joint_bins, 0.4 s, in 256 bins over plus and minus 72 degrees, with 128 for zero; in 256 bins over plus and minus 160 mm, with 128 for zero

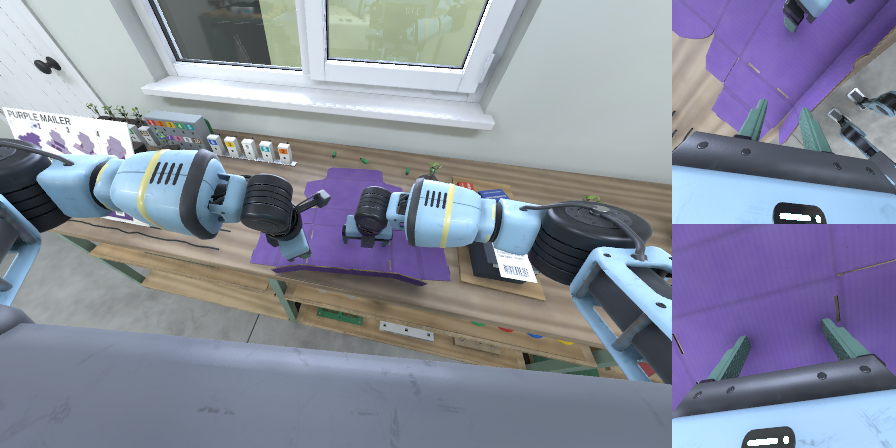R joints 96 17 -99 86 61 -72 78, 533 -46 17, 26 0 -96, -2 -100 0, 100. L joints 109 37 -102 121 64 -74 24, 445 111 114, 29 -9 -95, -87 -43 -23, 45. Torso joints 453. Base. Head 5 52. Camera 158 6 561, 62 5 -78, 9 -100 0

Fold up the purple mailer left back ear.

128 128 128 128 128 128 128 232 125 130 132 103 143 124 145 105 128 128 128 128 128 128
